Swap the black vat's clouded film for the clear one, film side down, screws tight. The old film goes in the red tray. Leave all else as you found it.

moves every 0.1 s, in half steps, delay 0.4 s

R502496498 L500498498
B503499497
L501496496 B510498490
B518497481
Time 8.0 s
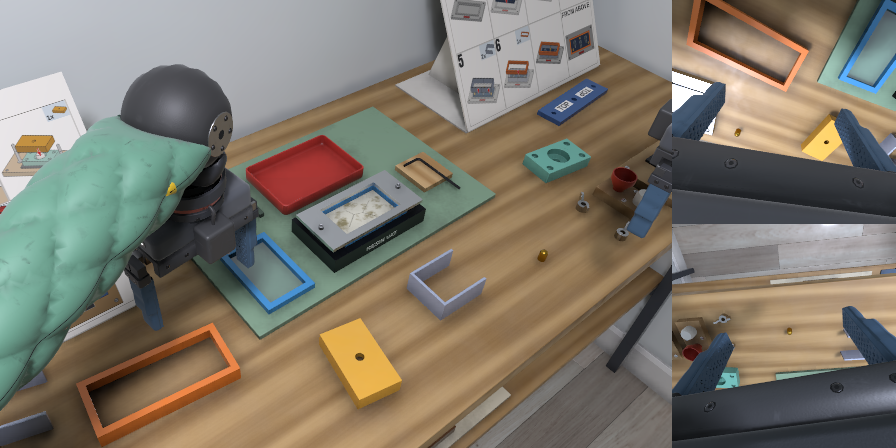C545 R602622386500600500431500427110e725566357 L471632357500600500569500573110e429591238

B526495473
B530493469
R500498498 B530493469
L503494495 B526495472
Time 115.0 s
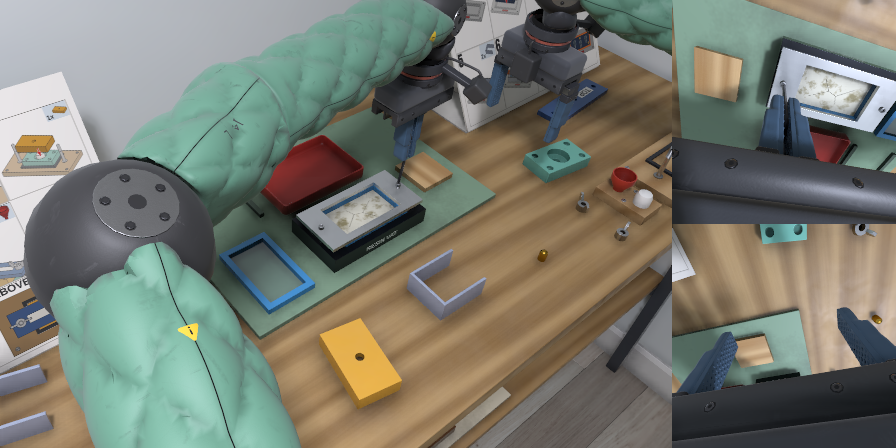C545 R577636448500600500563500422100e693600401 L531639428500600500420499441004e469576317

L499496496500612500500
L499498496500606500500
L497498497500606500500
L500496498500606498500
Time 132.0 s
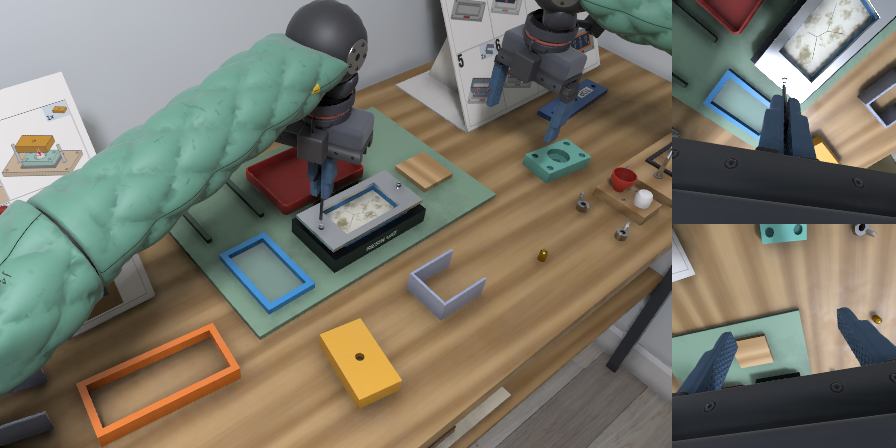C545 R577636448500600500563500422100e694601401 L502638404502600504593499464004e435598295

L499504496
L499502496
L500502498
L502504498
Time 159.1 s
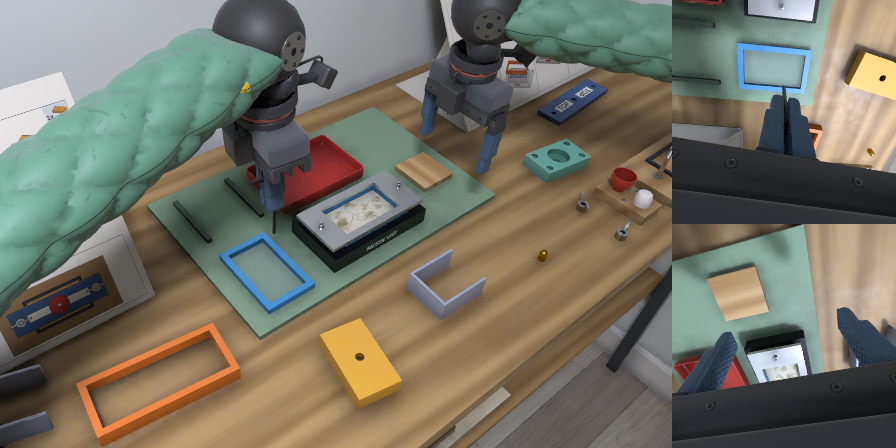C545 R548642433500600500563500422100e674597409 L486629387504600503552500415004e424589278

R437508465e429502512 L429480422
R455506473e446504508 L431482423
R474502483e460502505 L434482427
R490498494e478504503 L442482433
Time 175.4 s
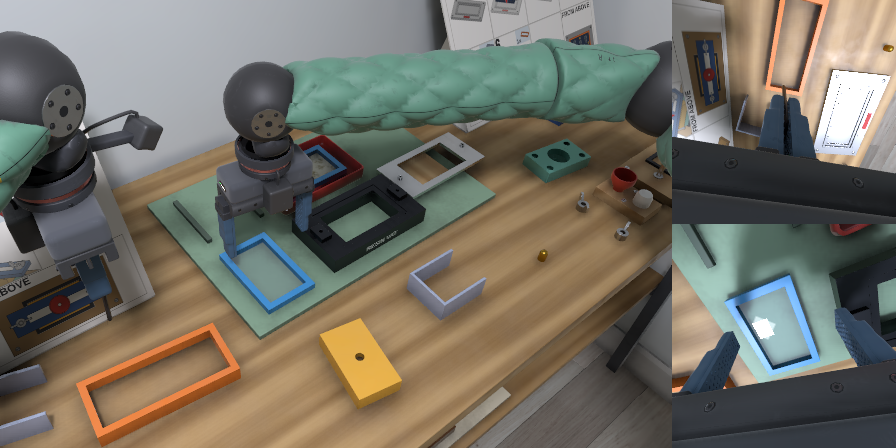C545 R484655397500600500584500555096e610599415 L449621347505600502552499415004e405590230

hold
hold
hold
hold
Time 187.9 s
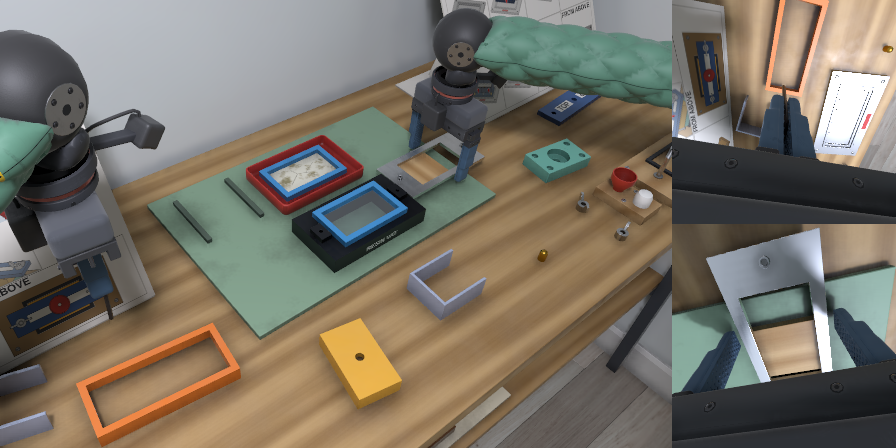C545 R550662454500600500564500423094e670605411 L449621348504600502552499415004e405591230

R500490498
R500486498
R499484496
R499484496e488490503
R500482498e488490503
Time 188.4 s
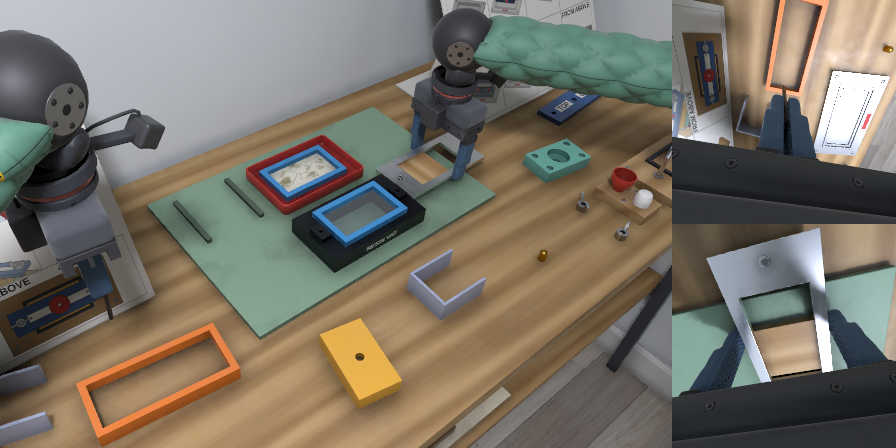C545 R550662454500600500564500423083e670605412 L449621348504600502552499415004e405591230

R500482498
hold
hold
hold
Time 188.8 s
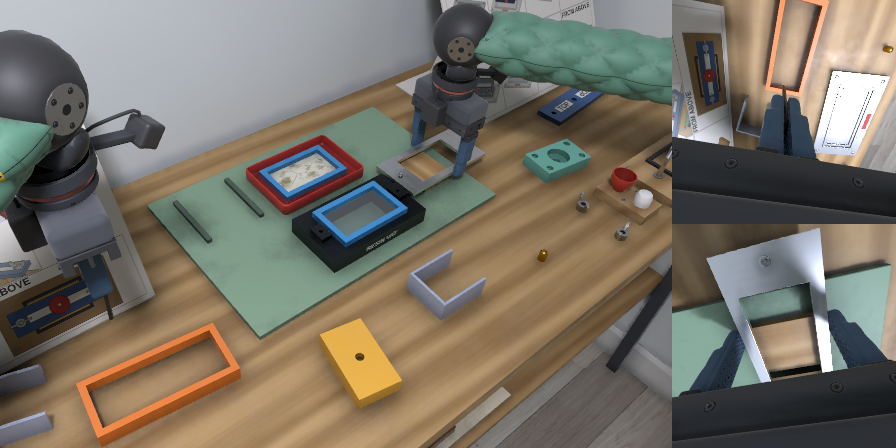C545 R550660454500600500564500423083e670604411 L449621348504600502552499415004e405590230

R501472496
R499452494
R483454479
R468468460
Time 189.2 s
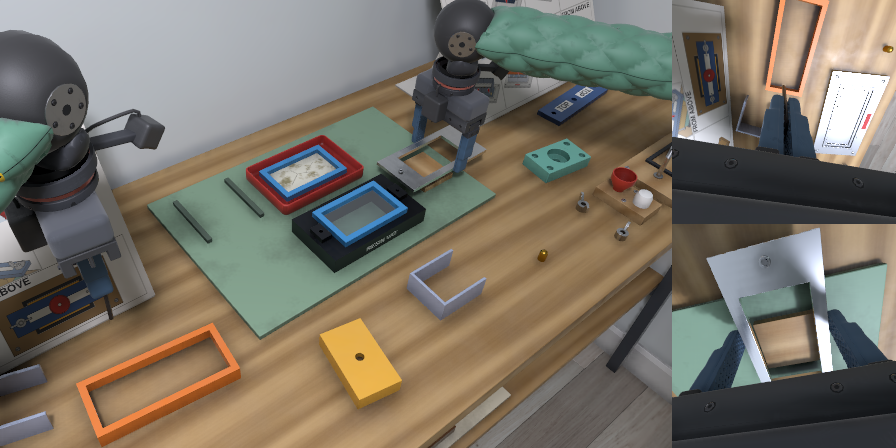C545 R550659454500600500564500423083e670603411 L449621348504600502552499415004e405590230

R455482449
R450492442e455490510
R449498438500502500500
R449496438
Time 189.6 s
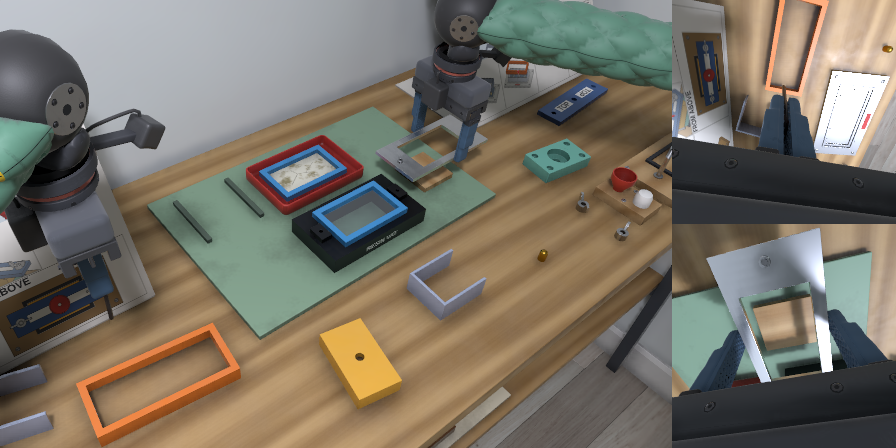C545 R548651451500600500564500423083e669601411 L449620348504600502552499415004e405590230

R449496438
R449498438
R447498438e445496511
R450498442e445492509
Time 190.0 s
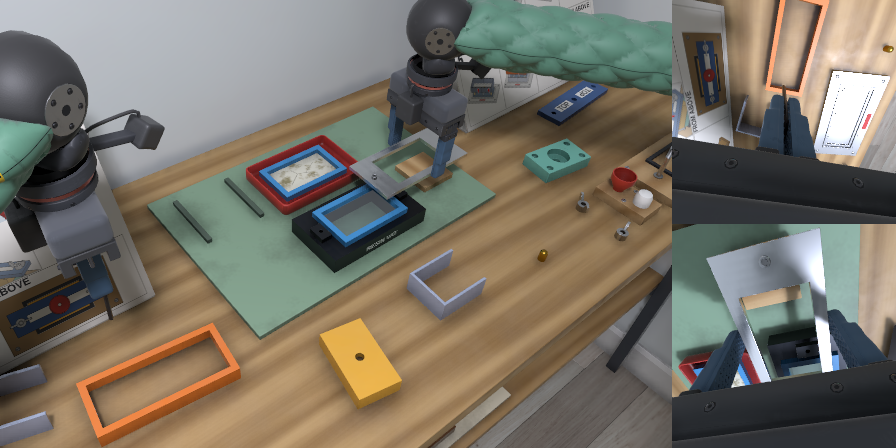C545 R537650439500600500564500423083e662599413 L449621348504600502552499415004e405591230

R459496448
R470498460
R480500476
R491504490
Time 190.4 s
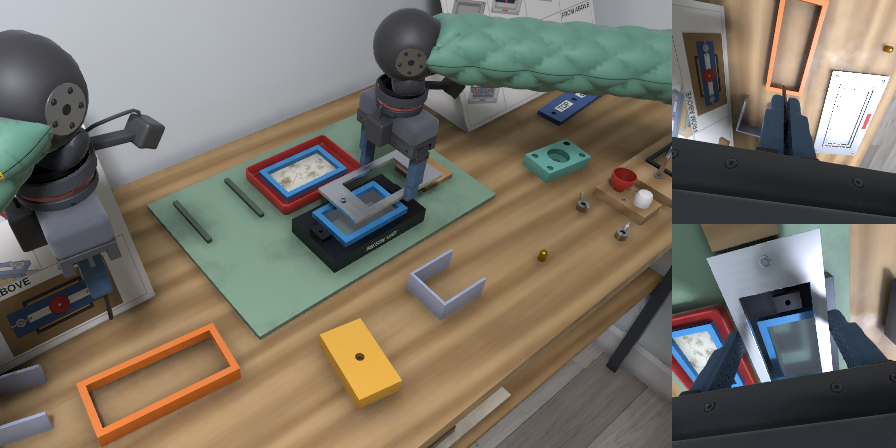C545 R526651426500600500563500423083e653598415 L449621348504600502552499415004e405590230

R499502496
hold
hold
hold
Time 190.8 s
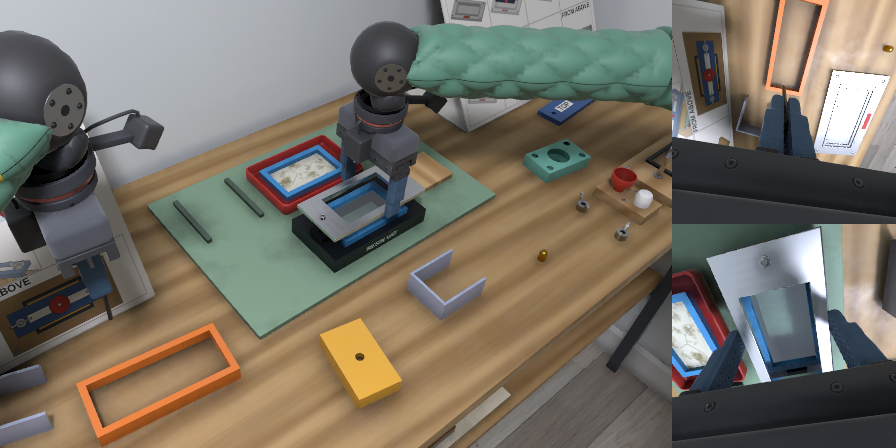C545 R520652419500600500564500423083e647597416 L449621348504600502552499415004e405590230

hold
hold
R502496500
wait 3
R500498498502502500500
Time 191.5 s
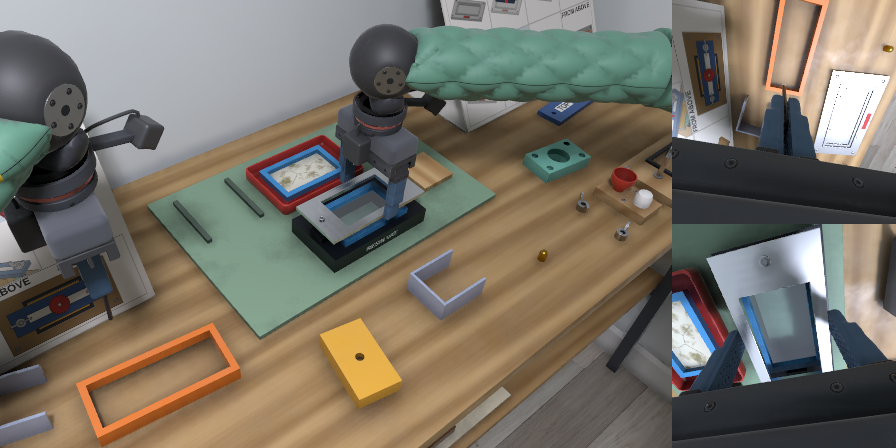C545 R520652419500600500564500423083e646598416 L449621348504600502552499415004e405590230

R500500498
hold
hold
R501498496
R501502496
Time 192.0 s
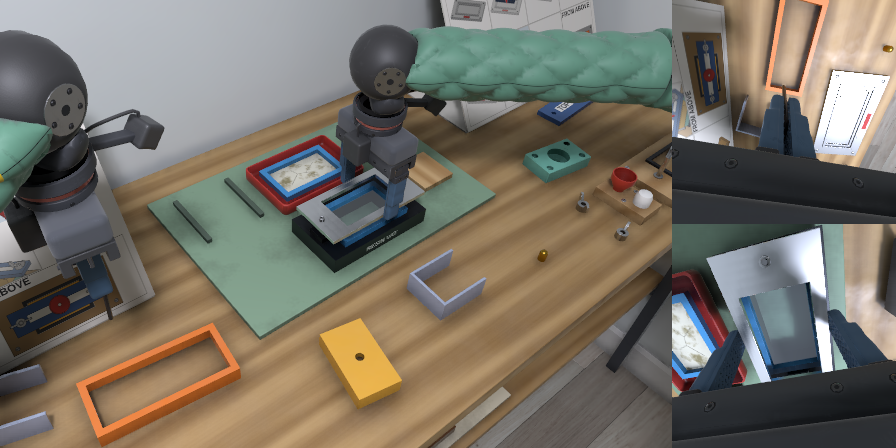C545 R520652419500600501563501422083e646598416 L449621348504600502552499415004e405590230

R500504498
R500504500
R502502498
R502502498
hold
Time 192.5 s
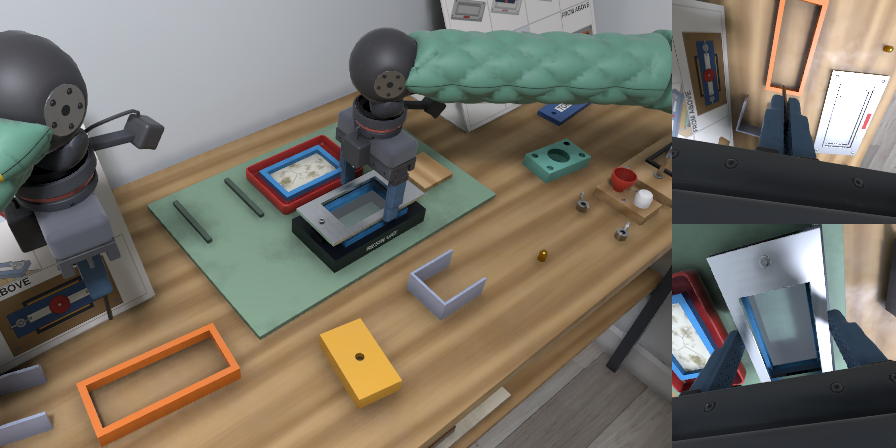C545 R520653419500600501563501422083e646598416 L449621348504600502552499415004e405590230

hold
hold
R500498498
R502502498
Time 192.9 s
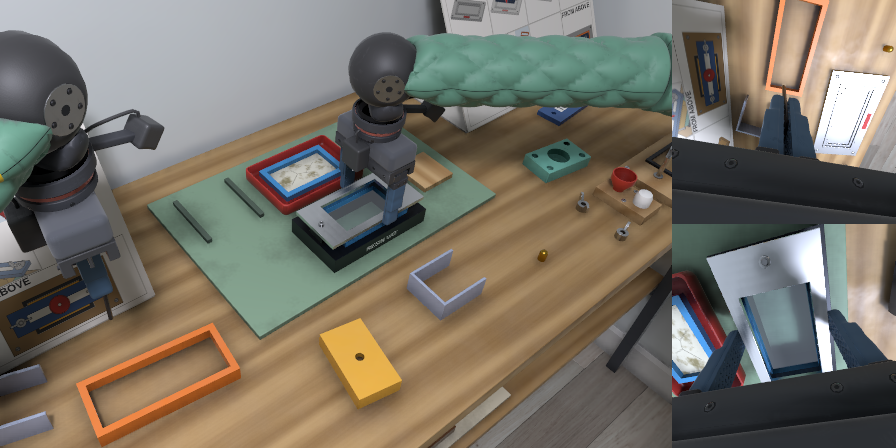C545 R520655419500600501563501422083e646599416 L449621348504600502552499415004e405590230

R502504498
R502502498
R500500498
hold
hold
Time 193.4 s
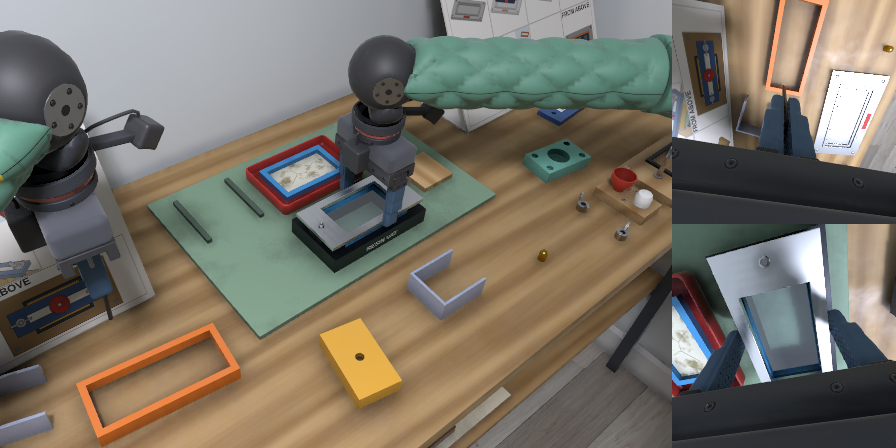C545 R520656419500600501563501422083e646599416 L449621348504600502552499415004e405590230

R502498498500498500517
hold
hold
hold
R500494500
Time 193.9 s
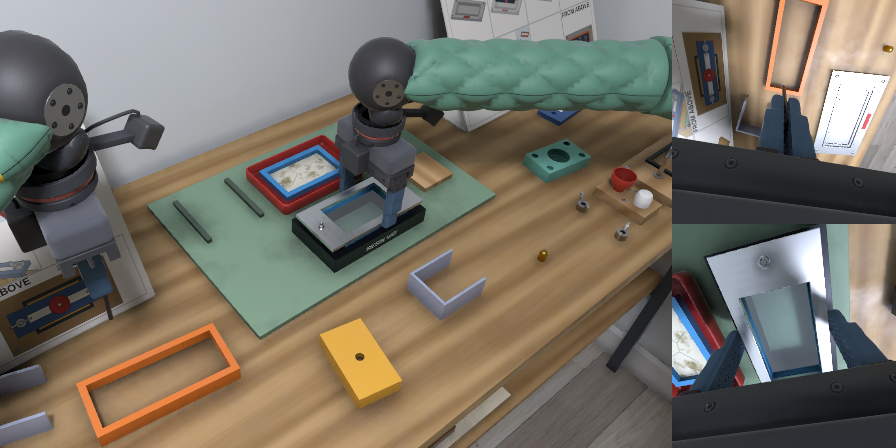C545 R520656419500600500563500422083e646600416 L449621348504600502552499415004e405590230

R500476498e488492501
R504458499e489482498
R515452505
R532456513 L504498501
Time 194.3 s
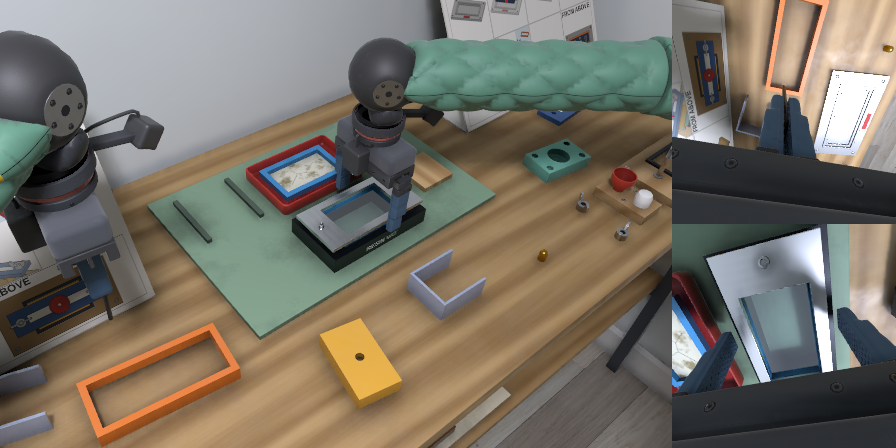C545 R520656419500600500564500423100e646600416 L449621348504600502552499415004e405590230

R558466528 L516500515
R581476539 L532506532500502500500
R594480544e571504486 L551512552
R597478546 L564514565
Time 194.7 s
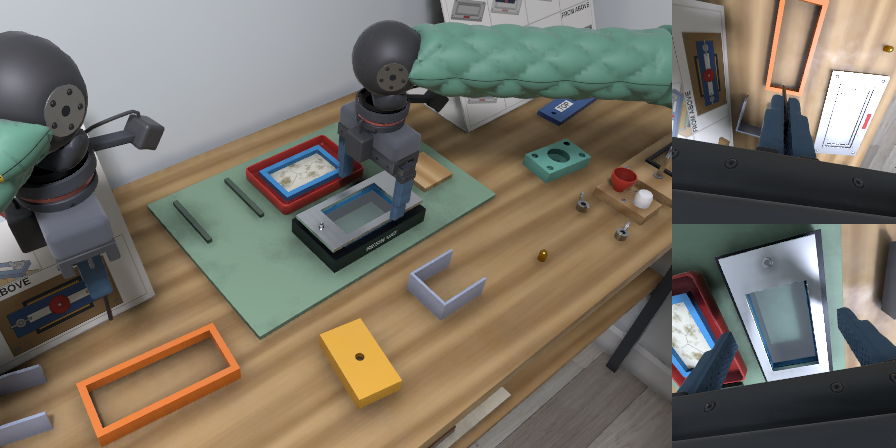C545 R521650419500600500564500423100e648596415 L449621348504600502552499415004e405591230

R595478546 L570516572500502502500
R597478546 L573518576
R595478546e561510480 L575520575502502500500
R594476544e557506479 L573520576
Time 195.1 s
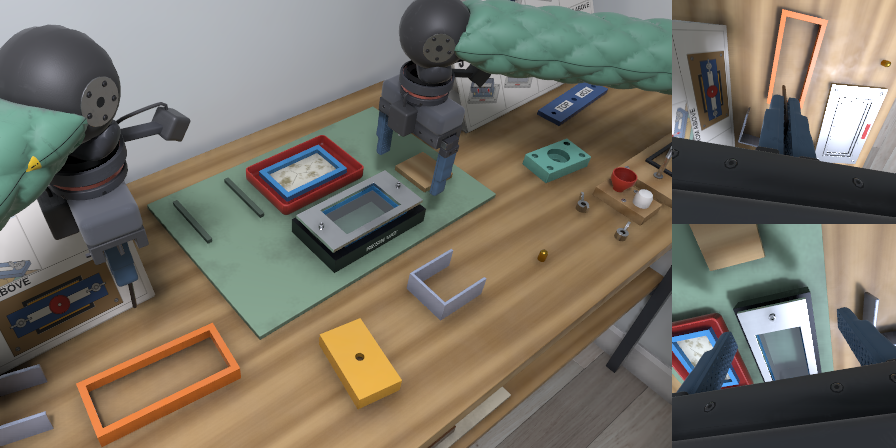C545 R537644427500600500564501423100e663597413 L455623355505600502552499414004e407590238

R585478540e547508481 L570518574502502500500
R580480537e545508480 L575518575
R560484527 L573518576502502500500
R541486517 L573518576e558508593
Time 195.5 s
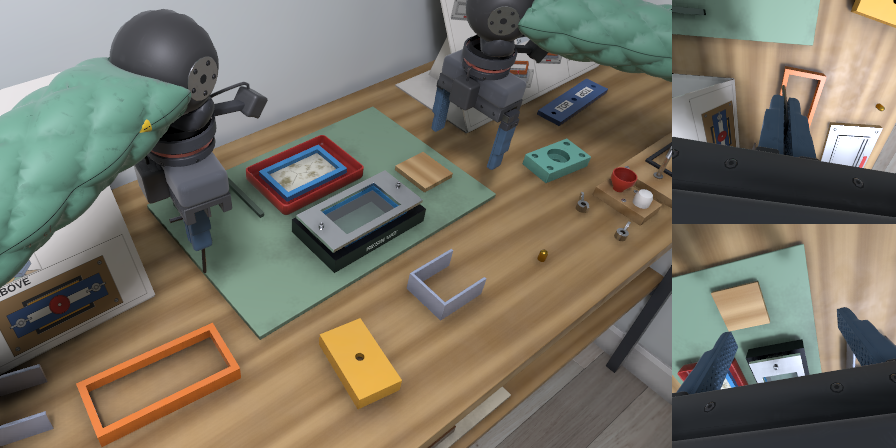C545 R558640438499600500564500423100e680599407 L471627372504600501551499414004e413590259

R518490506 L567514571502502500500
R506494499 L559514562
L546512549502502500500
L532506532
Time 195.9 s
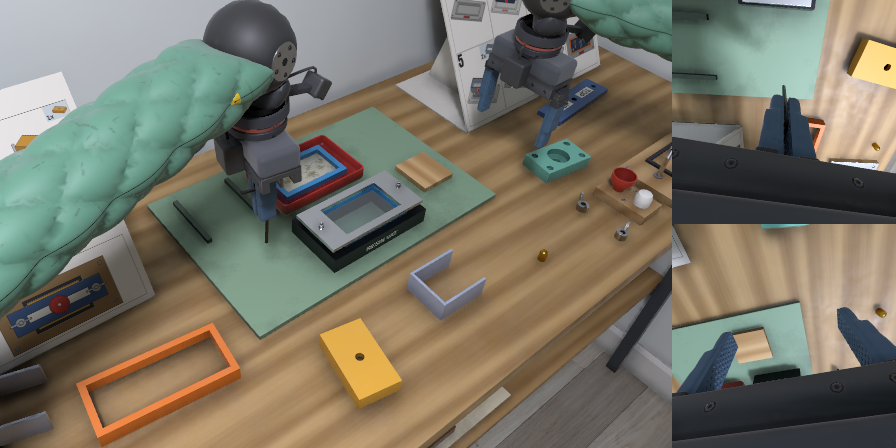C545 R575637446499600500564500423100e692600402 L487632389504600501549499413004e423591278

L517500512
hold
L499496496
hold
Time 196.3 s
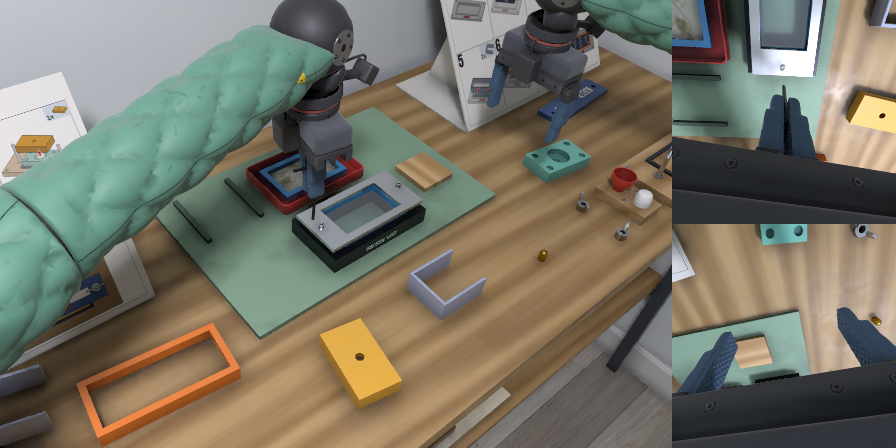C545 R577636448500600500564500423100e694600401 L500636403504600502548499412004e434591293

hold
hold
hold
L497496497
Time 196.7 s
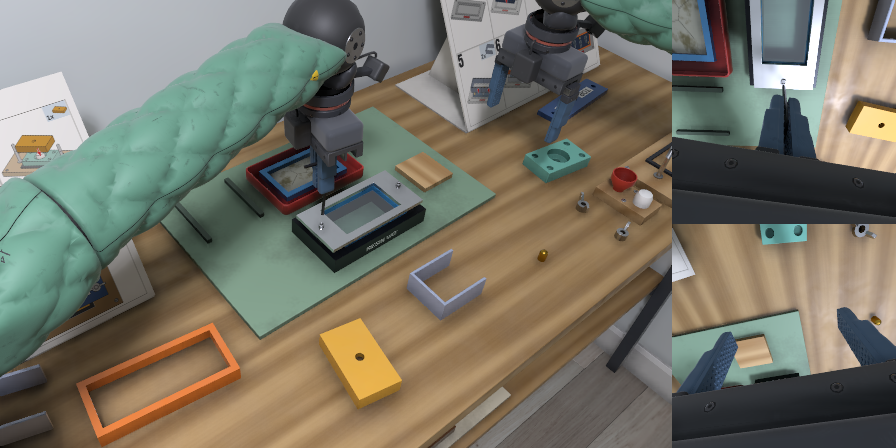C545 R577636447500600500564500423100e694600401 L503636405504600502548500412004e436591295

R497496497 L497496495
hold
hold
R502496498
hold
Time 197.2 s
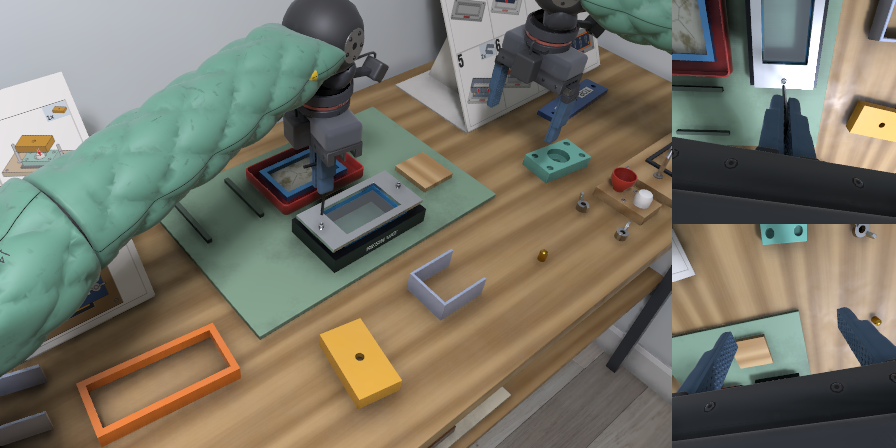C545 R577636448500600500564500423100e694600401 L502636405504600502548500412004e436591295

L500502498
L500512498
L501518496
L501514496
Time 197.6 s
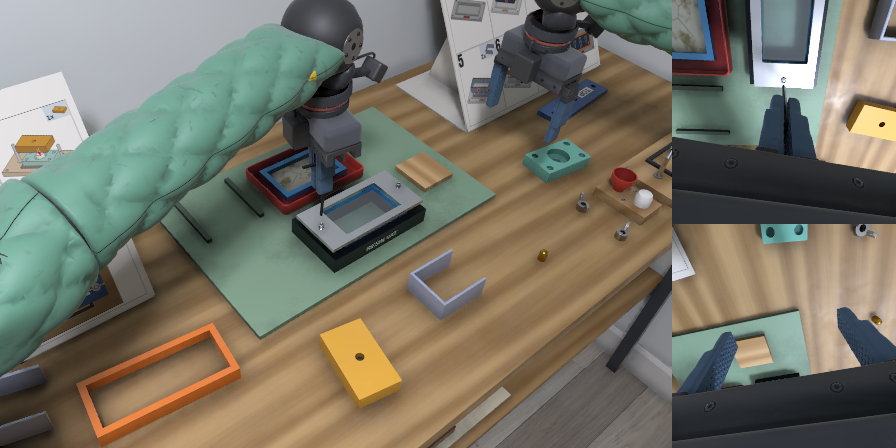C545 R577636448500600500564500423100e694600401 L502636405504600502548500412004e436591295

L500508498
L500504498
L499502496
L499502496
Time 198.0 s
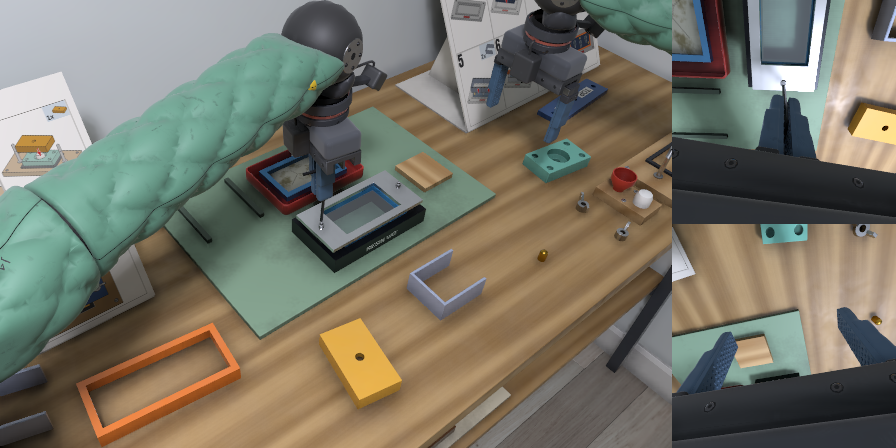C545 R577636448500600500564500423100e694600401 L503639405504600502548500412004e435593295

L500502498
hold
hold
hold
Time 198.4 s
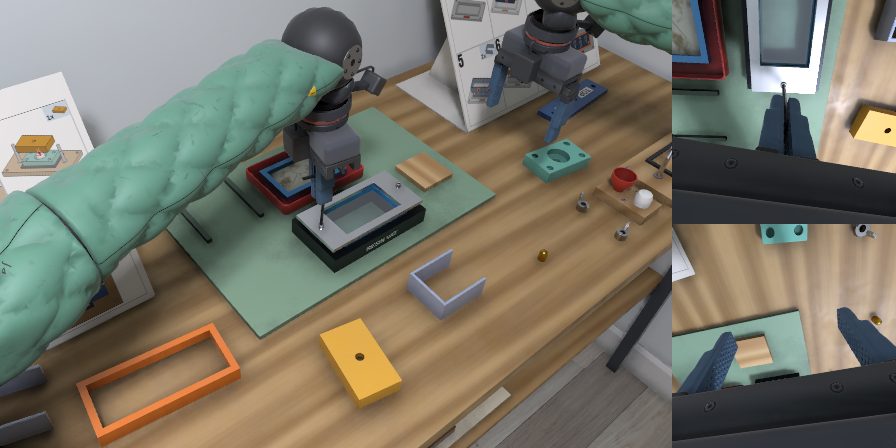C545 R577636448500600500564500423100e694600401 L502641405505600502548500412004e435594295

hold
L499496496500544500500
L499496496500590500500
L500498498500602502500
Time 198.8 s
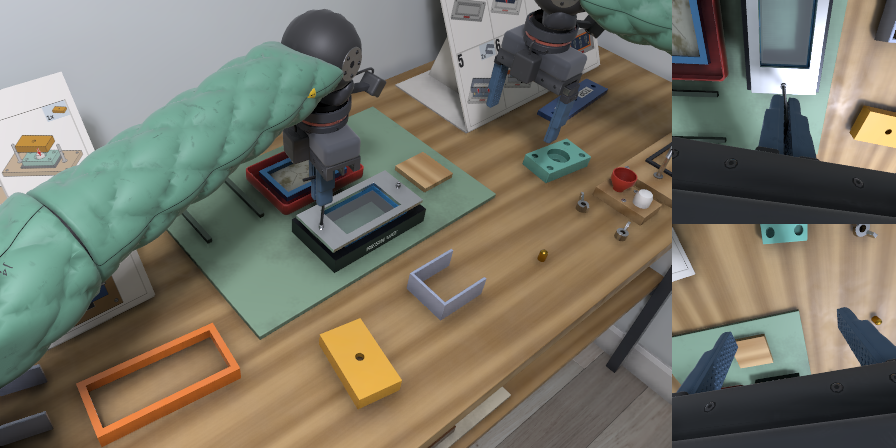C545 R577636448500600500564500423100e694600401 L503641405505600502548500412004e435594295

L500498498500604500500
L500498498500604500500
L502498498502606500500
L502498498500606500500
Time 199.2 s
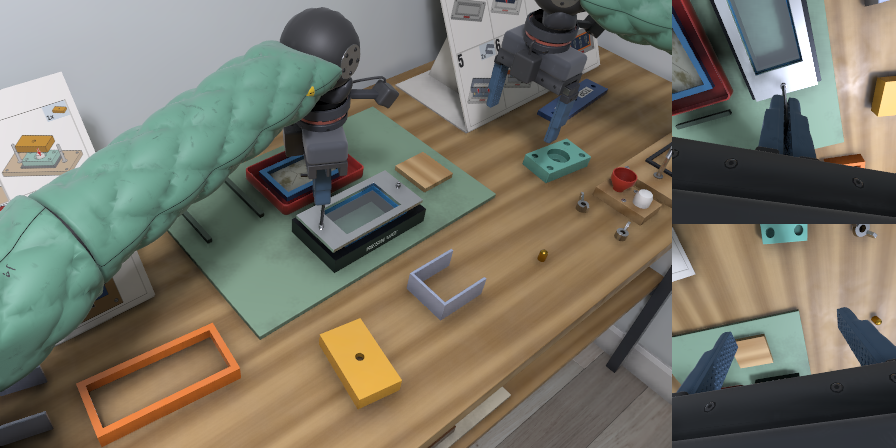C545 R577636448500600500564500423100e694600401 L502641405505600500506500400004e435596296

L502498498500610500500
L502498498500608500500
L501498496500608500500
L501498496500608500500
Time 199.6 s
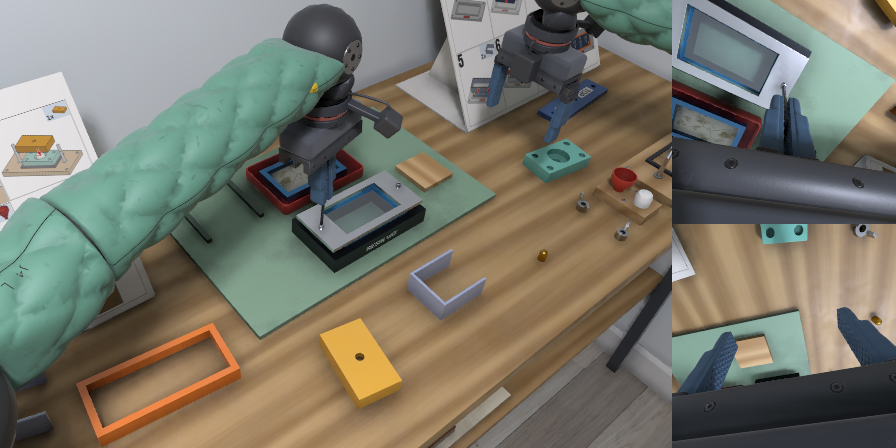C545 R577636448500600500564500423100e694600401 L503641405504600497433500426004e437599298

L501498496500612500500
L501498496500612500500
L501498496498612500500
L501498496498610500500
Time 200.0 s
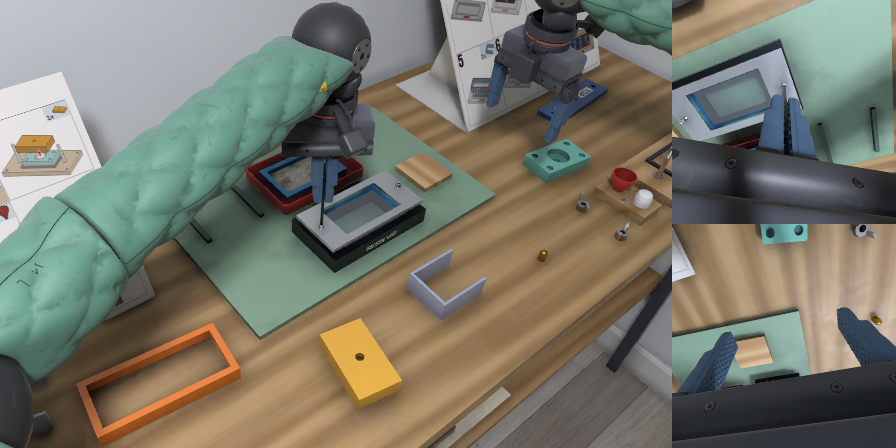C545 R577636448500600500564500423100e694600401 L503641405500600495400500499004e438601300

L499498494498608500500
L499498494500608498500
L499498494500610500500
L499498496498612500500
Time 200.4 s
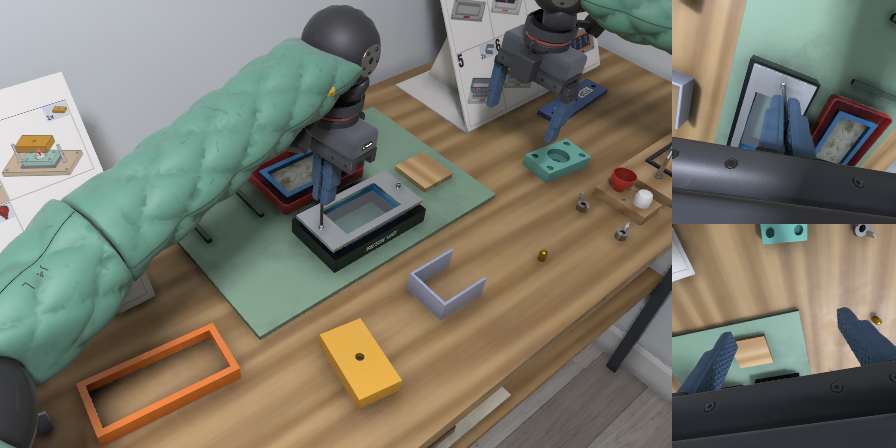C545 R577636448500600500564500423100e694600401 L503641405496600497434499575004e439602300

L499498496498608500500
L499498496500608500500
L499498494500610500500
L499498496498608500500
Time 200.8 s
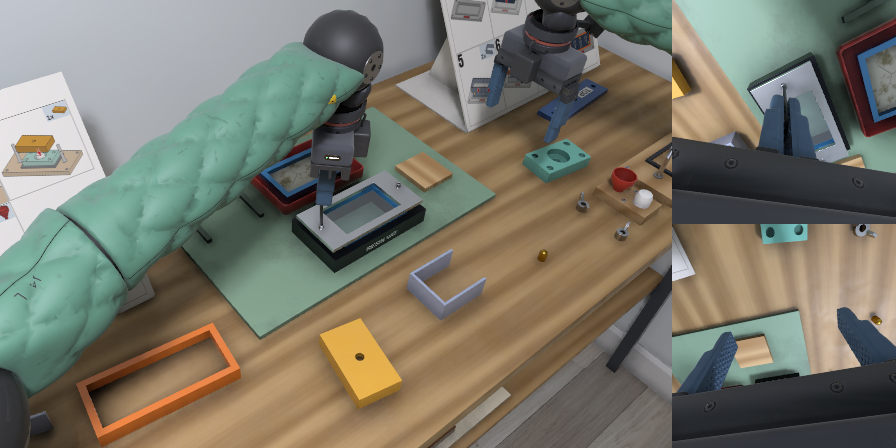C545 R577636448500600500564500423100e694600401 L503641405495600501512499599004e437603299

L499498496498606502500
L499498496500606502500
L497496497500590500500
L497490497498546500500
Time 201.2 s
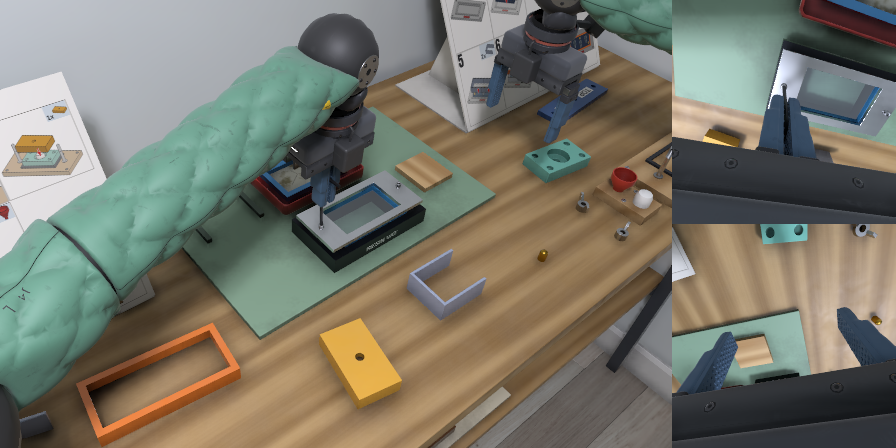C545 R577636448500600500564500423100e694600401 L503641405498600505581499559004e436605297

L499484496498496500500
L501484496500444502500
L501490496500408502500
L502496498500398500500
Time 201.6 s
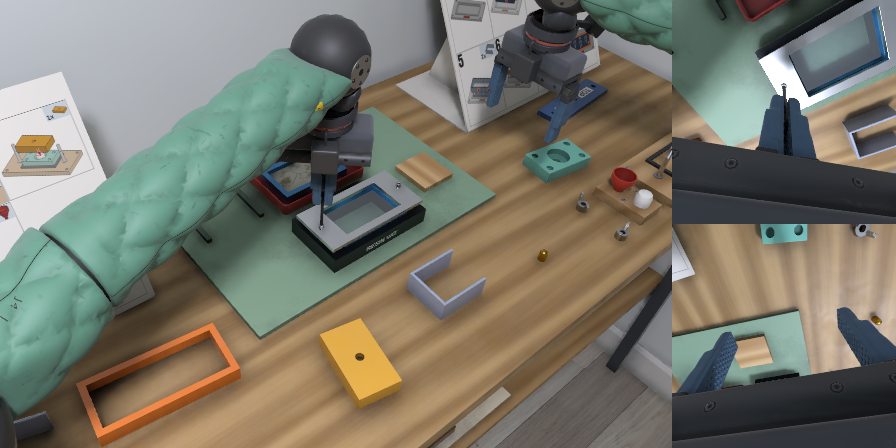C545 R577636448500600500564500423100e694600401 L503641405501600505600499493004e435607297

L500496500500396500500
L502494498500394500500
L502492498502390500500
L502492498502390500500
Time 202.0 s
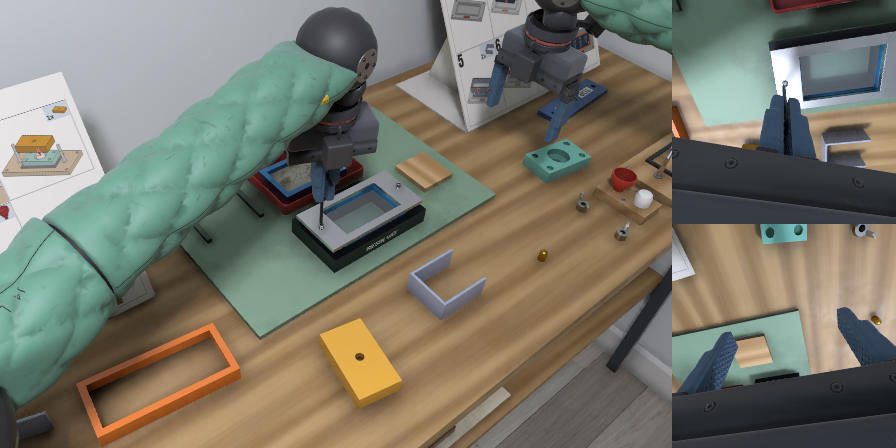C545 R577636447500600500564500423100e694600401 L503639404498600504592500540004e435604297

L502494498500390500500e516492515
L500496498500392500500
L498494498500390500500
L500494498502390500500
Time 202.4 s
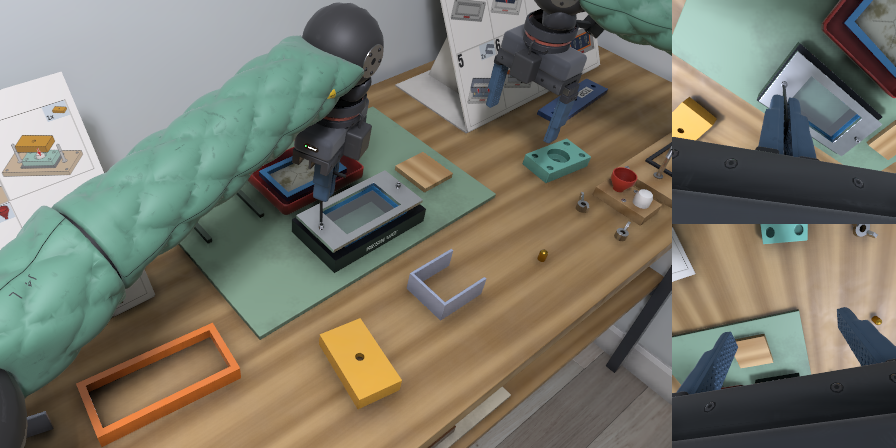C545 R577636448500600500564500423100e694600401 L503639405495600502533500594004e437602299

L500494498502388500500
L500494498500390500500
L500494498500390500500
L500494498500392500500
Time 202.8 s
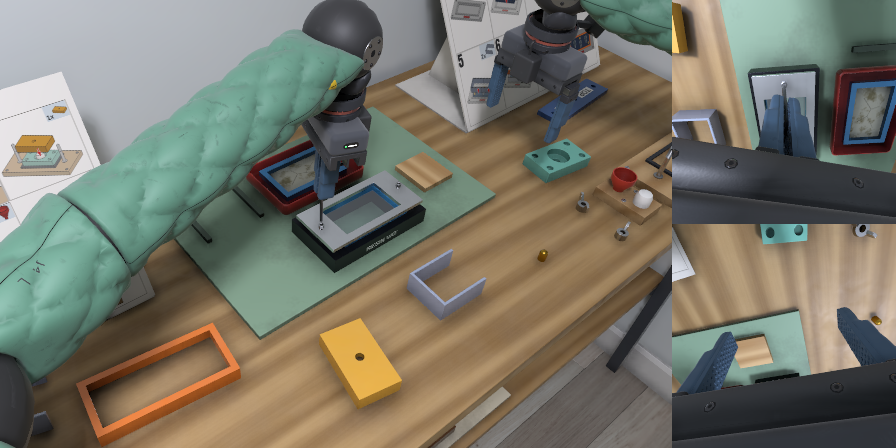C545 R577636448500600500564500423100e694600401 L503638405496600497452500588004e439600300

L500494498500390500500
L499494496500390500500
L497494497500392500500
L497494497500390500500
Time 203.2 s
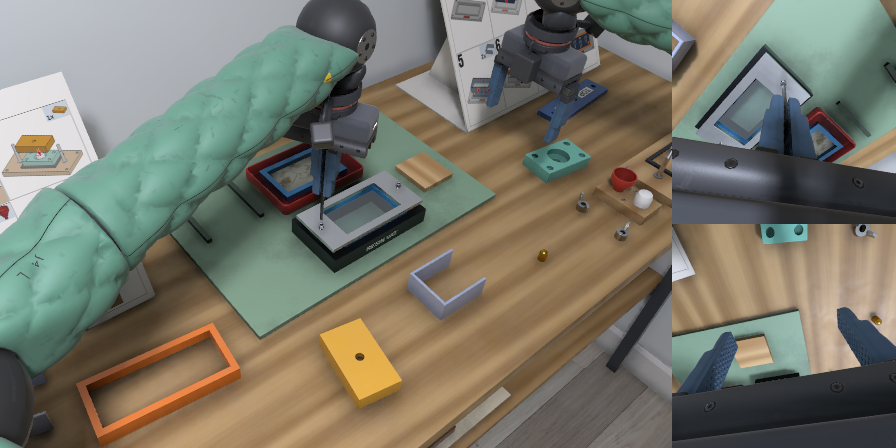C545 R577636448500600500564500423100e694600401 L503638405499600495403500523004e439599300

L499494496500392500500
L499494496500394500500
L499494496500396500500
L499494496500396500500
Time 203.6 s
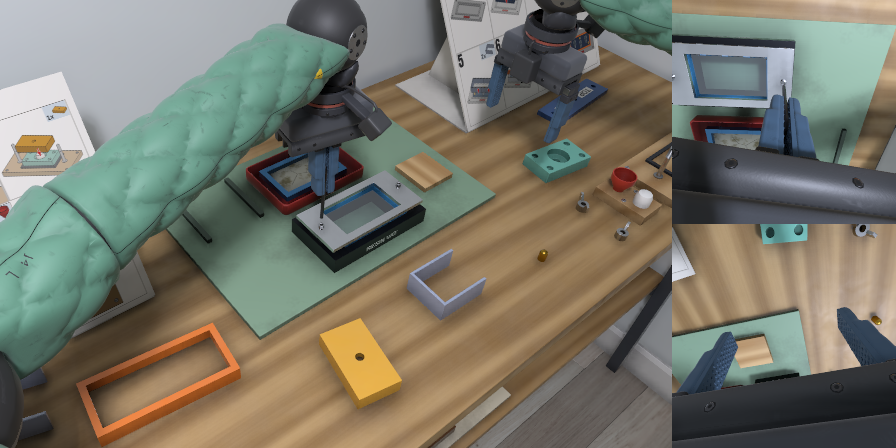C545 R577636448500600500564500423100e694600401 L503637405503600496418500443004e438597299

L501494496500396500500e504482499
L501494496500396500500
L499492496500420500500
L499496496500464500500
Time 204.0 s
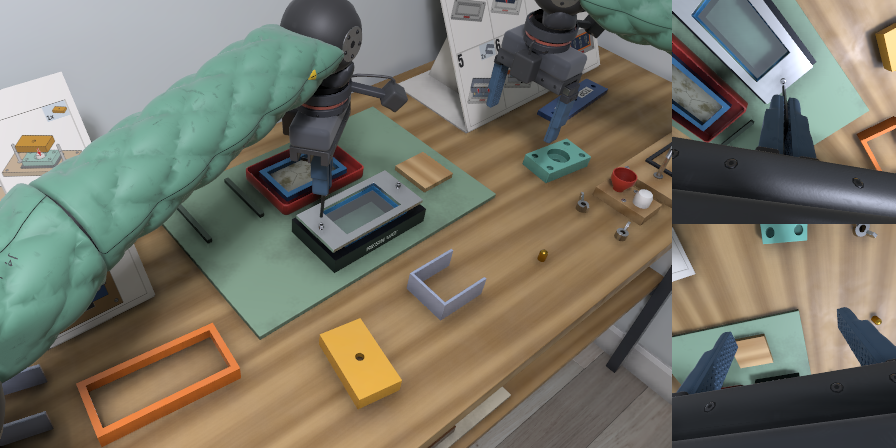C545 R577636448500600500564500423100e694600401 L502637405505600499485500401004e436594296

hold
hold
L500496498
hold
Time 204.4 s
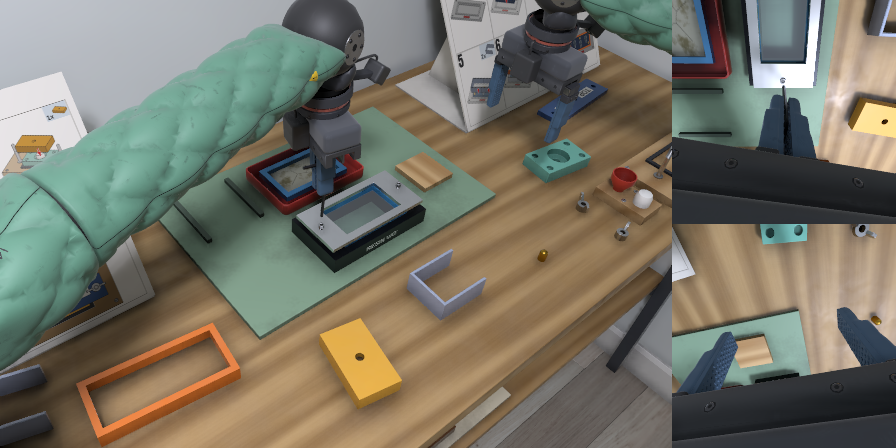C545 R577636448500600500564500423100e694600401 L503636405504600502547500412004e436589294

hold
L500502498
L500512498
L500516498
L500514498
L499510496500498500500
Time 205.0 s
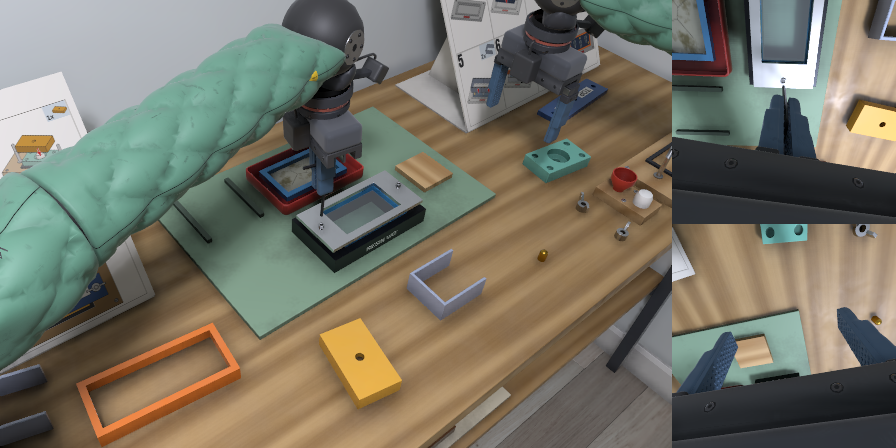C545 R577636448500600500564500423100e694600401 L502636405504600502548500412004e436589294

L499504496
L499502496
L502502498
L502502498
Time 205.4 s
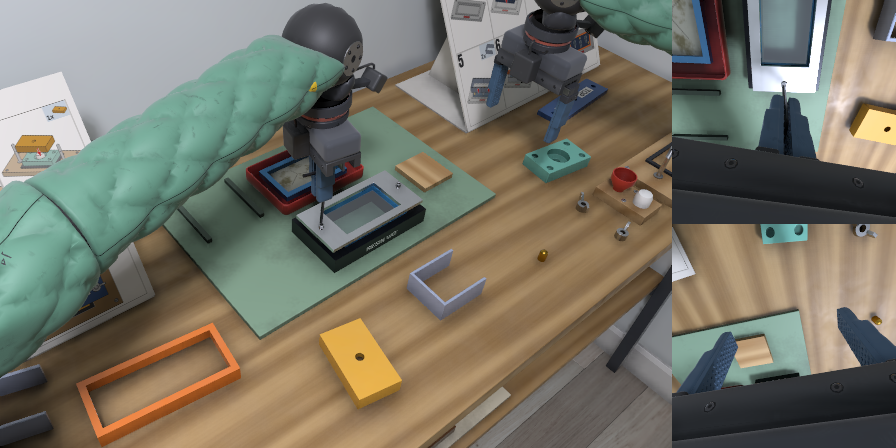C545 R577636448500600500564500423100e694600401 L502640405504600502548500412004e436591294

hold
hold
hold
hold
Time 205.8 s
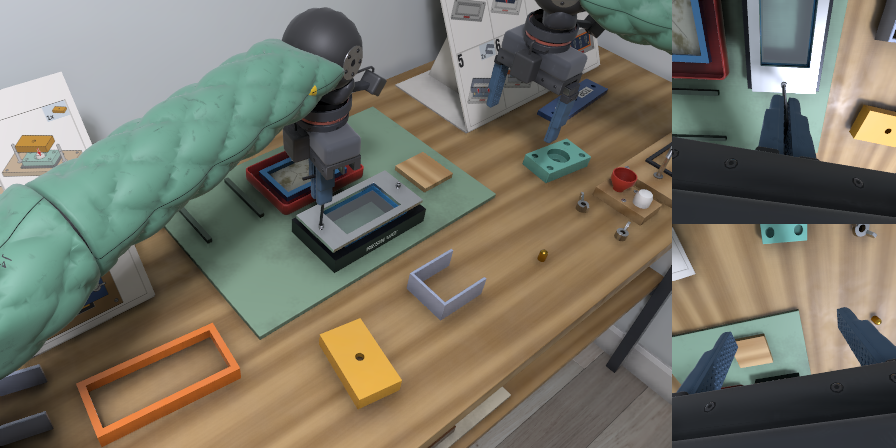C545 R577636448500600500564500423100e694600401 L502641405504600502548500412004e436591294

L499496496500546500500
L500496498500590500500
L500498498500602500500
L500498498500604500500
L500498498502604500500
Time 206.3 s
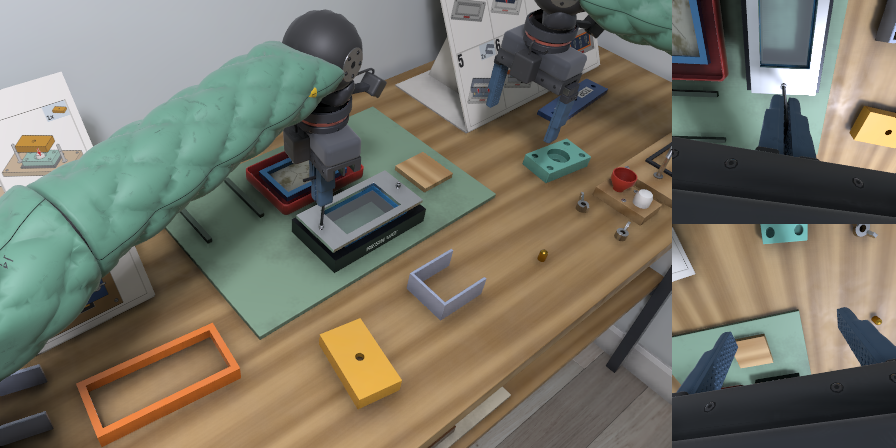C545 R577636448500600500564500423100e694600401 L503641405504600502548500412004e436592295

L502498498502606500500
L502498498500608500500
L502498498500610500500
L501498496500610500500
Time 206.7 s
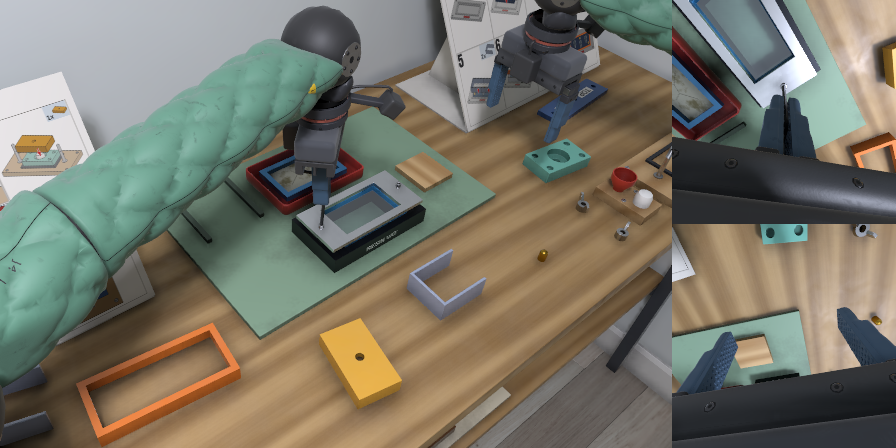C545 R577636448500600500564500423100e694600401 L503641405505600498477499403004e436596296

L501498496500610500500
L501498496500612500500
L501498496500612498500
L501498496500610498500
